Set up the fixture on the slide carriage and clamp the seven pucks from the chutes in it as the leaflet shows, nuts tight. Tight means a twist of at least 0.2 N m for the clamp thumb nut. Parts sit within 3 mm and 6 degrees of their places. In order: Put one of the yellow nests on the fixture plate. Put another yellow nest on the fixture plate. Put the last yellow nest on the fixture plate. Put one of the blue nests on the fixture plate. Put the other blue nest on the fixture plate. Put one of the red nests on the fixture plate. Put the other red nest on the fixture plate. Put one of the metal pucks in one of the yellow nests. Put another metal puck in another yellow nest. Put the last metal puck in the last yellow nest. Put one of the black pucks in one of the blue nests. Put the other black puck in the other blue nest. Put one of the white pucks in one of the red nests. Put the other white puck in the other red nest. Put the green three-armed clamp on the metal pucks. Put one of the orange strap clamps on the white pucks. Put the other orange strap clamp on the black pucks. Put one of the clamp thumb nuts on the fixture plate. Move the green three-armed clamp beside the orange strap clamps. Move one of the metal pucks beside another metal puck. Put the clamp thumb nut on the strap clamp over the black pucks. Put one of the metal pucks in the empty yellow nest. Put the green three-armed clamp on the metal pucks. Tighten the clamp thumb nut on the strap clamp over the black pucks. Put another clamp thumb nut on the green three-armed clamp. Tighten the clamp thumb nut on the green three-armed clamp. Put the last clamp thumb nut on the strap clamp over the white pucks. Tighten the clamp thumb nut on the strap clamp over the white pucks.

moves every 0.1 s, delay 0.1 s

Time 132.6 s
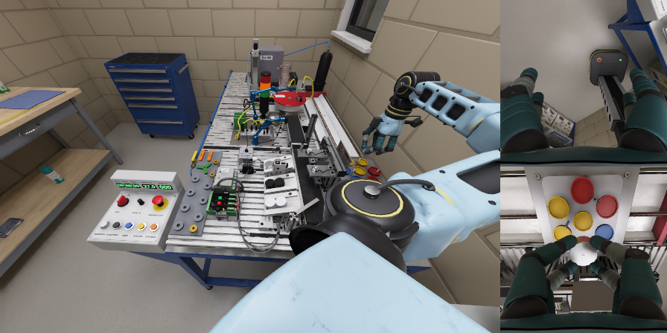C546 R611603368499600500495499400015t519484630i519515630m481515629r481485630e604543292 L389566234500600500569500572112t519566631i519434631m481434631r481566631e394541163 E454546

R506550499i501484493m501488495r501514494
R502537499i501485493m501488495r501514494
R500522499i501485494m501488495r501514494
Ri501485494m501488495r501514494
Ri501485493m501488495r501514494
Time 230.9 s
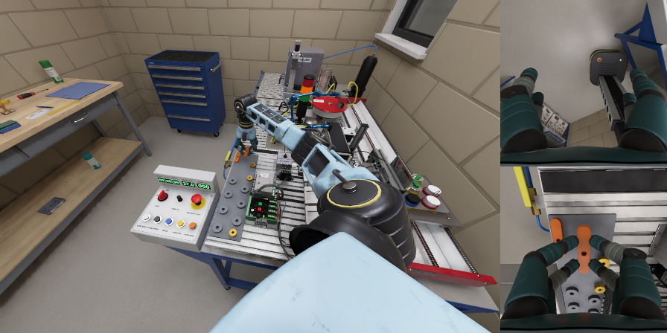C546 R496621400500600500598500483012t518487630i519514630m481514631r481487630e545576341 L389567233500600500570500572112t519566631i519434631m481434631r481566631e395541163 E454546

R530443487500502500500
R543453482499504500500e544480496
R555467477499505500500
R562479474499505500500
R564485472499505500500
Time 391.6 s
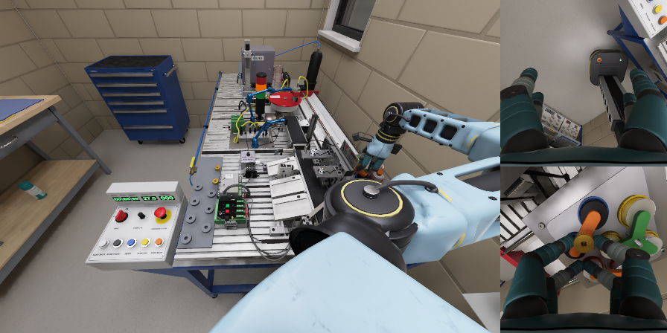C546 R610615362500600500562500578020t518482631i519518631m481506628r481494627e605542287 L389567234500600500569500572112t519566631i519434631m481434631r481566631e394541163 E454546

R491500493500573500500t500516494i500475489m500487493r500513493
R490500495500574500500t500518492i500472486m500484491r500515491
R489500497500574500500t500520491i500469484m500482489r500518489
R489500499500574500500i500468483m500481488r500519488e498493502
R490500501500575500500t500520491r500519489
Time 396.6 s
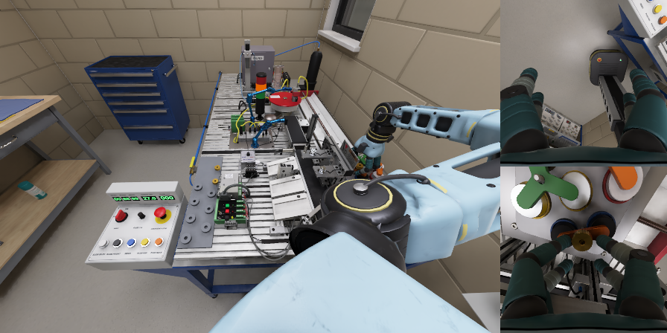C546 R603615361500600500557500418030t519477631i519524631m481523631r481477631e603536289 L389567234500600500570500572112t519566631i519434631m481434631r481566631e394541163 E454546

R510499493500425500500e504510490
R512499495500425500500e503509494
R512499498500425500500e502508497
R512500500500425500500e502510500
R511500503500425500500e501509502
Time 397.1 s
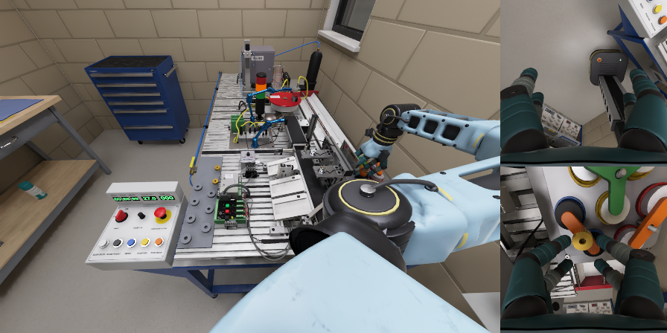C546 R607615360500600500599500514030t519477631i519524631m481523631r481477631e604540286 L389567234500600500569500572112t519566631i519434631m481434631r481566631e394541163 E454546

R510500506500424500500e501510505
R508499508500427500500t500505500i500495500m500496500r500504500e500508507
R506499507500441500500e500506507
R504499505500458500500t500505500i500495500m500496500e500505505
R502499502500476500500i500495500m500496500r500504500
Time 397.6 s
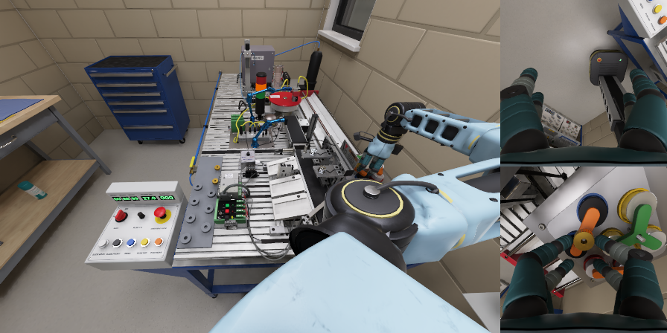C546 R611615362500600500542500591024t519481631i519520631m481520631r481480631e605543288 L389566234500600500570500572112t519566631i519434631m481434631r481566631e394541163 E454546

Rt500500499i500500499m500496501r500504501
hold
Rt500504499i500493498m500496499r500504499
Rt500513496i500480493m500485493r500515493
R499499499t500519492i500470486m500475486r500525486
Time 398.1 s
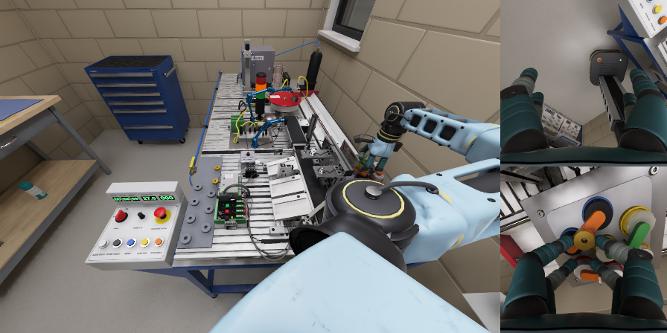C546 R611615363500600500528500596021t519482631i519520631m481515631r481485631e605544288 L389567234500600500569500572112t519566631i519434631m481434631r481566631e394541163 E454546

Rt500521490i500467483m500475485r500525485
R499499499500501500500i500467483m500482489r500518490
R498499497500511500500t500520491
R497499495500524500500m500483490
R494499492500543500500
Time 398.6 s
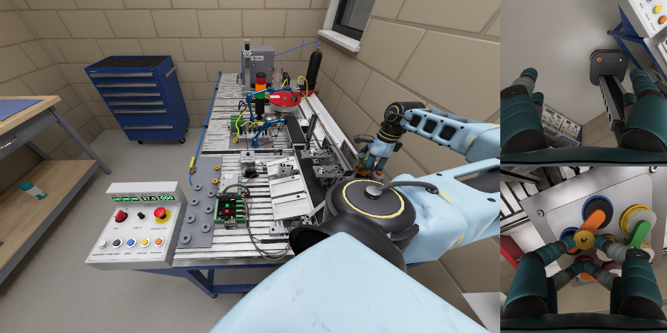C546 R611615362500600500534500594017t518484630i519518631m481505626r481495626e604543288 L389566234500600500570500572112t519566631i519434631m481434631r481566631e394541163 E454546

R491499491500559500500e500494493
R489499491500569500500e500494493
R487499493500574500500e499492496
R486499496500575500500e498489498
R485499499501576500500e498490501
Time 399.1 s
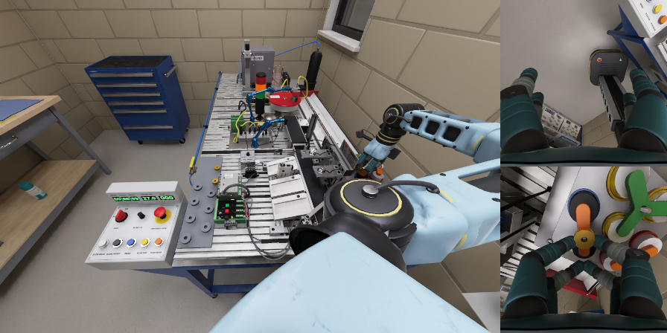C546 R608615359500600499594500533017t518485630i519518631m481505626r481495626e604540286 L389566234500600500569500572112t519566631i519434631m481434631r481566631e394541164 E454546

R486499502501575500500e498492503
R487499505501576500500e497491507
R488499507500575500500e496491510
R490499509500575500500e496493512
R493499511500575500500e496494513
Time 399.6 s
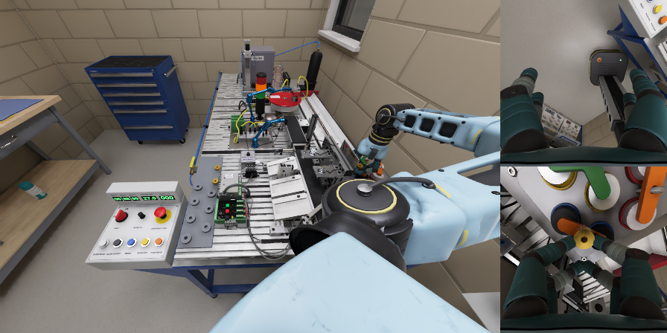C546 R602615361500600499572499431016t518485630i519517631m481505626r481495626e603536289 L389566234500600500569500572112t519566631i519434631m481434631r481566631e394541163 E454546

R496499512501576500500e496495513
R499499512501576500500e495494515
R502499512501576499500e495495514
R505499511500575499500
R508499509500575500500
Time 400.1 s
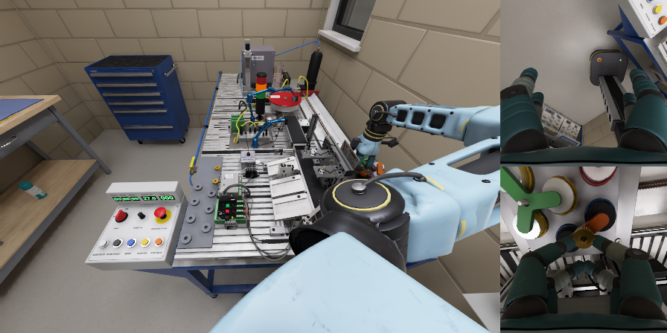C546 R601615366500600500471500404016t518485630i519517630m481505626r481495626e601534295 L389567233500600500570500572112t519566631i519434631m481434631r481566631e394541163 E454546

R510499507500575500500
R512498505500576500500e495495510
R513499502500576499500e495494508
R513499499500576499500e495493507
R513498495500575499500e495491504
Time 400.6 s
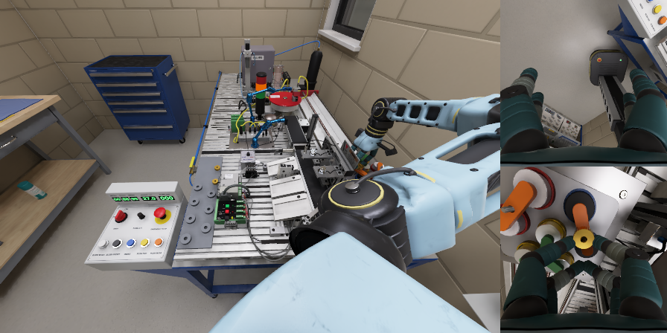C546 R605615370500600500402500483016t518484630i519517630m481505626r481495626e598532299 L389566233500600500570500572112t519566631i519434631m481434631r481566631e394541163 E454546

R512498493500575499500e495490502
R510498490500575500500e495488501
R508499488500574500500e495487500
R505499488500563500500e495488499
R502498490500547500500t501515494i499476489m500487493r500513493
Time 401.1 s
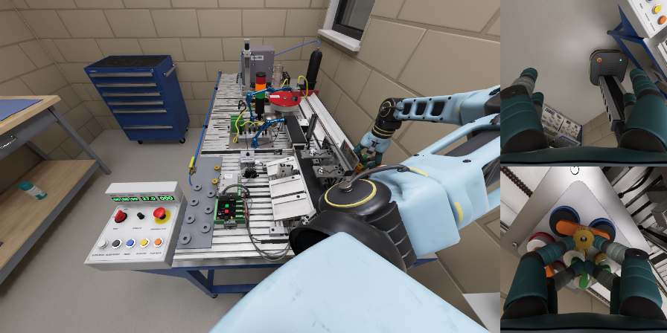C546 R610616368500600500439500579016t518484630i519517630m481505626r481495626e596527299 L389566233500600500570500572112t519566631i519434631m481434631r481566631e393541163 E454546

R500498493500527500500t500505498i500491497m500495498r500504498
R498499496500509500500t500499500i500501500m500501500r500499500
R496499499500490500500t500497500i500503500m500503500r500497500
R494499502499473500500t500496500i500505500m500505500r500496500
R492500505499454500500t501494500i500505500m500511502r500490502
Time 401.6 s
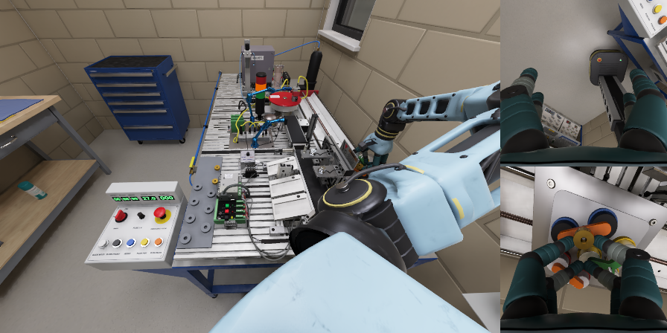C546 R611615366500600500459500591023t518481630i519520631m481508627r481492627e596526300 L389566233500600500569500572112t519566631i519434631m481434631r481566631e394541163 E454546

R491500507500439500500t501494500m500512503r500488503e506513500
R489500507500430501500t501497500i500501500m500511503r500489503e507514498
R488499505500427501500t500500501r500492502e507514496
R488499502500426500500m500504502
R487499499500425500500r500497501
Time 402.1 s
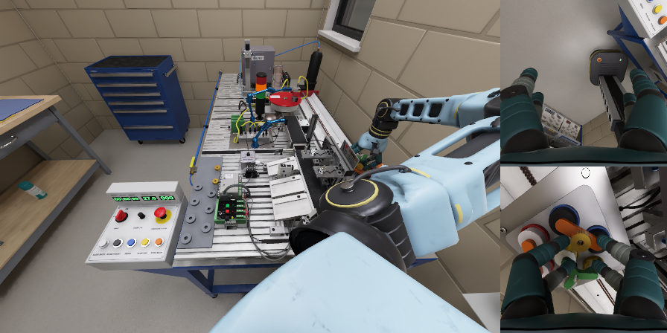C546 R606616369500600500403500524032t519476631i519524631m481521630r481479630e598531299 L389567234500600500570500572112t519566631i519434631m481434631r481566631e394541163 E454546

R487499496500425500500t500501500m500502501
R488499494500425500500m500501500e505506491
R489499491500425500500e506507489
R491499489500425501500e506507487
R493499487500425501500e506506486
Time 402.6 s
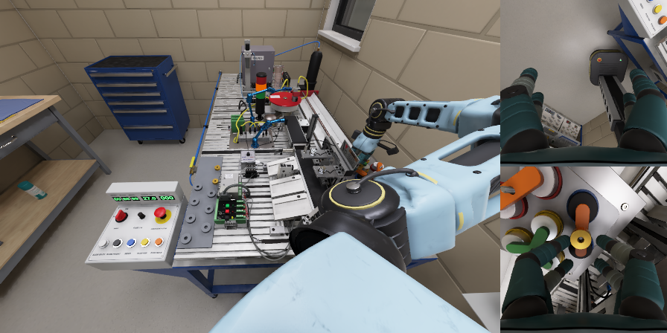C546 R601615368500600500435500424031t519477631i519523631m481523631r481477631e601534296 L389566234500600500570500572112t519566631i519434631m481434631r481566631e394541163 E454546

R496499486500425500500e506506486
R499499486500425500500e506507485
R502500486500425500500
R505500486500425500500
R508499487500425500500
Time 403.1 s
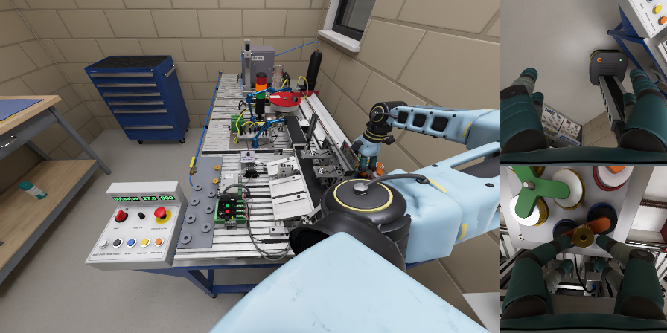C546 R600615362500600500538500407030t519477631i519523631m481523631r481477631e603536289 L389567234500600500570500572112t519566631i519434631m481434631r481566631e394541163 E454546

R510499489499425500500e504508489
R511499492499425500500e504511491
R512500495500425500500e503510494
R513500498500425500500e503511495
R513499501500425501500e502510499
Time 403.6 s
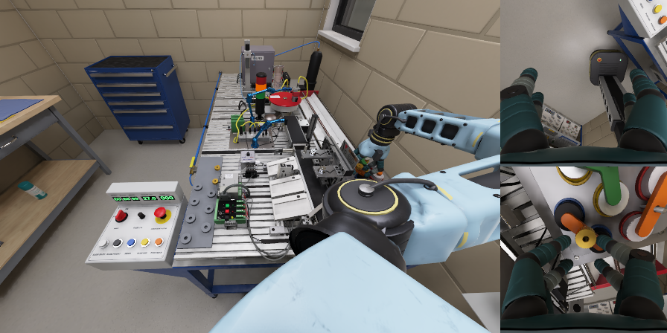C546 R605615359500600500600500491031t519477631i519523631m481523631r481477631e604539286 L389566234500600500569500572112t519566631i519434631m481434631r481566631e394541163 E454546

R513499503500425500500e502511503
R512500506500425500500e501510505
R509500508500427500500t500505500m500495500r500504500e500508508
R506499507500441500500e500507508
R504499505500458500500t500505500m500495500r500504500
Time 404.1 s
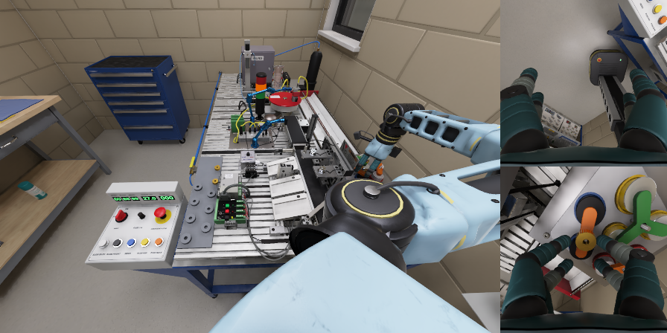C546 R610615361500600500555501584028t519479631i519523631m481521631r481479631e605543288 L389566234500600500569500572112t519566631i519434631m481434631r481566631e394541163 E454546

R502499503500476500500t500505500m500495500r500504500
Rm500496500r500504500
Rt500501500i500498500m500499500r500501500
Rt500506497i500490497m500492497r500508497
Rt500513494i500479493m500482492r500518492
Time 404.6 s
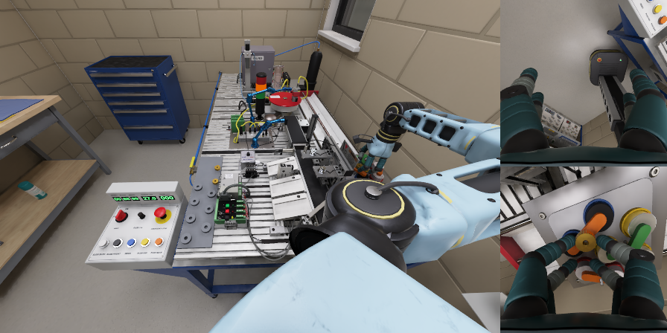C546 R610615363500600499529501596024t519483632i519523631m481516631r481483631e605544289 L389567234500600500570500572112t519566631i519434631m481434631r481566631e394541163 E454546

Rt500520490i500470486m500473485r500527486
Ri500470486m500478487
R500499499500502500500t500521490i500470485m500481489r500518489
R499499498500511500500r500518490
R498499496500524500500
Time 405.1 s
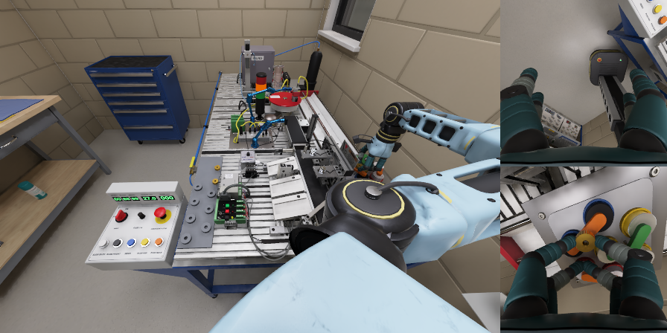C546 R610616363500600499530501595018t519485630i519520630m481505627r481494626e605544289 L389567234500600500569500572112t519566631i519434631m481434631r481566631e394541163 E454546

R496499494500543500500t500520491
R494499493500559500500e500494494
R492499493500569500500e500495494
R490499494500573500500e499492496
R489499496500575500500e498490499
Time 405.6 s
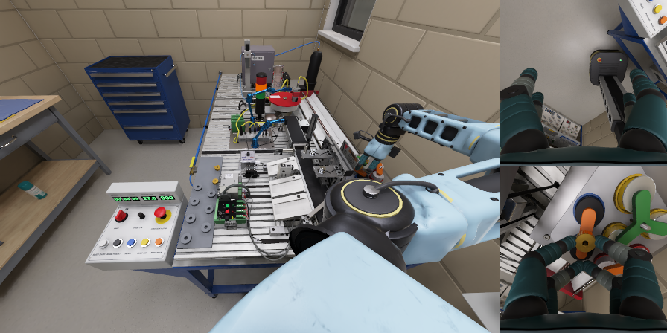C546 R608616360500600499586500552018t518485630i519520630m481505627r481494627e605541287 L389567234500600500570500572112t519566631i519434631m481434631r481566631e394541163 E454546

R489499499500576500500e498491501
R489499501500576500500e498493504
R490499504500575500500e497492508
R492499506500575499500e497493508
R493499507500575499500
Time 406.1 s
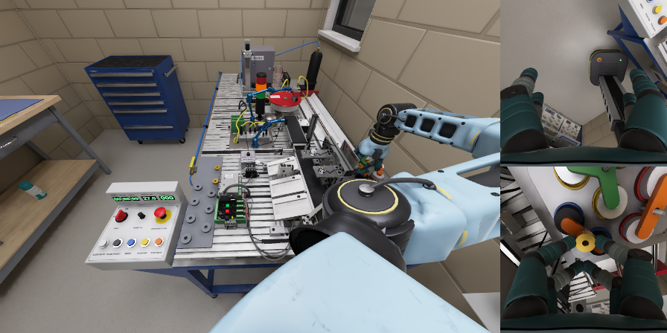C546 R603615361500600499585500447018t519485630i519520630m481505627r481494627e603538289 L389566234500600500570500572112t519566631i519434631m481434631r481566631e394541163 E454546

R495499509501576499500
R498499509501576500500
R500498510501576500500e496496512
R502498509500575500500
R505499509500575500500
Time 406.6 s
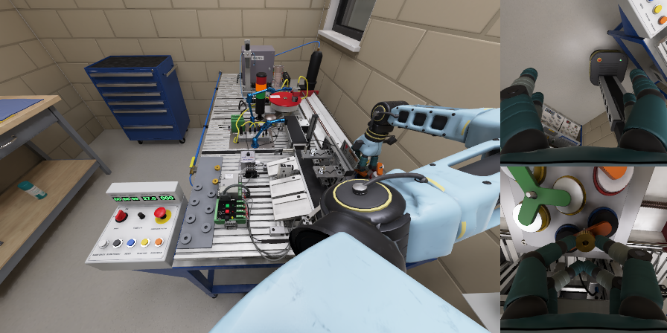C546 R602616365500600499491499400018t518485630i519520630m481505627r481494627e602535294 L389567233500600500570500572112t519566631i519434631m481434631r481566631e394541163 E454546

R507499507500575500500
R508499505500575499500e495494510
R510498503500575499500e496495508
R511498501500575499500e496494506
R511498499501575499500e495491506
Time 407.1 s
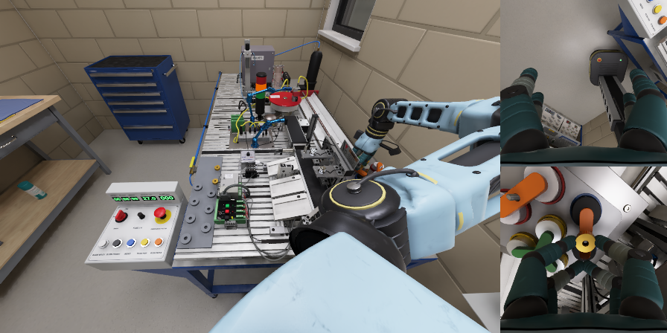C546 R605616368500600499408499462018t518485630i519520630m481505627r481494627e599532298 L389566233500600500570500572112t519566631i519434631m481434631r481566631e394541163 E454546

R511498496500576499500e495490504
R510498494500576500500e495489502
R509498492500575500500e495488501
R507498490500573500500e494486500
R505498491500562499500e495488500
